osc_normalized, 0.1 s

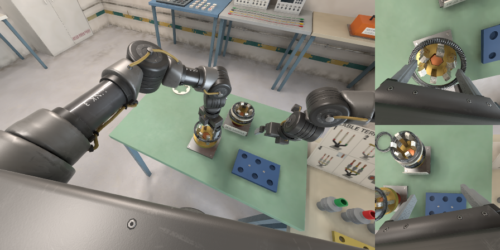R 519 -275 204, 42 -1 -91, -4 -100 0, 110. L 540 -9 143, 0 0 -100, -70 -71 0, 96. Base. Camera 121 12 757, 56 11 -82, 19 -98 0

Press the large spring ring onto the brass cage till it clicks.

[0.000, 0.000, 0.000, 0.000, 0.000, 0.000, -1.00, 0.000, -0.001, -0.030, 0.000, 0.000, 0.000, -0.85, 0.000, 0.000, 0.000]
